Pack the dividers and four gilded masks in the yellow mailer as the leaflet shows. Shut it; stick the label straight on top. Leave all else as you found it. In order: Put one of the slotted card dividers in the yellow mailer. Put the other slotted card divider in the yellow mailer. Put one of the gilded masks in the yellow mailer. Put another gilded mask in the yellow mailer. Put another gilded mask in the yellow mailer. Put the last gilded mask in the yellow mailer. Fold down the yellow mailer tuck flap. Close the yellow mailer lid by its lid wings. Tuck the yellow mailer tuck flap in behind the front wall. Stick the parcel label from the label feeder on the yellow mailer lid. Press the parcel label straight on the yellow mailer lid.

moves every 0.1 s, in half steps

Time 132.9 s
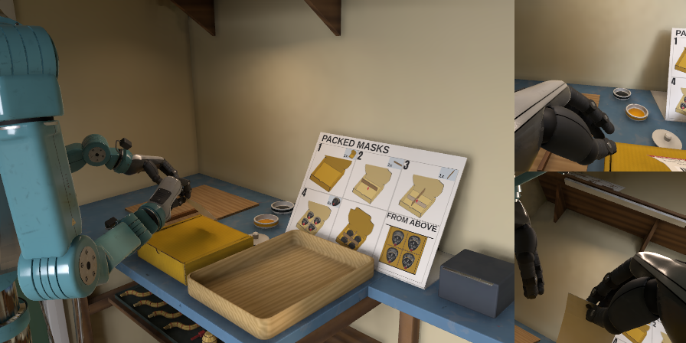C517 R449606536528546585536413535000t515541624i524553625m506552624e422591417 L440609564566571477462506408006t515464625i524443626m506443625e330589528

R510534492503494503500
R505540487503494503500
R495540485
R487538487
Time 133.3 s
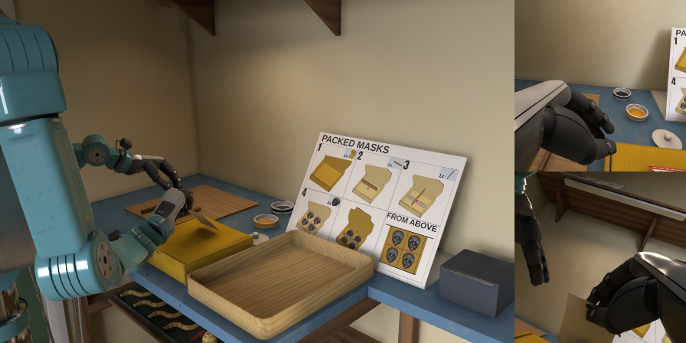C517 R450614534524544586537413534000t515541624i524553625m506552624e428590417 L440609564566571477462506408006t515464625i524443626m506443625e330589528

R485536486
R486534489
R488534489
R488532491
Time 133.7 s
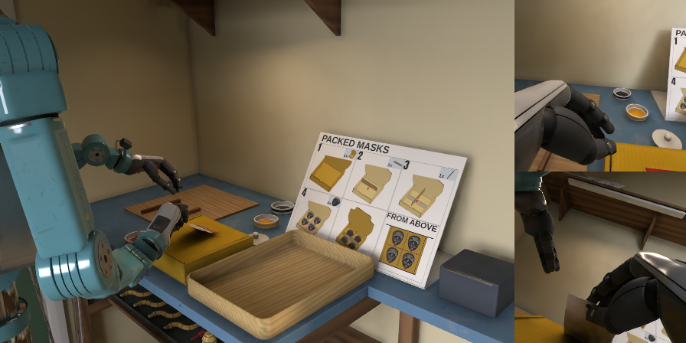C517 R447621531524544586537413534000t515541624i524553625m506552624e428590417 L439609564566571477461506408006t515464625i524443626m506443625e330589528

R490530491
R493518494
hold
hold
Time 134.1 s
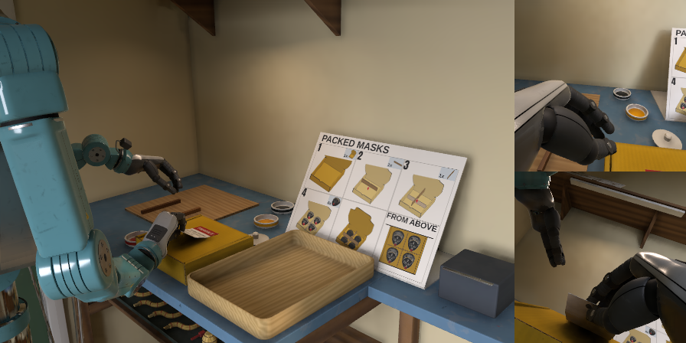C517 R446625530524544586537413534000t515541624i524553625m506552624e427590418 L439609564566571477462506408006t515464625i524443626m506443625e330589528

L521514480e512500501
L542528458e527500500
L553534449e535500498
L553534449e537500498
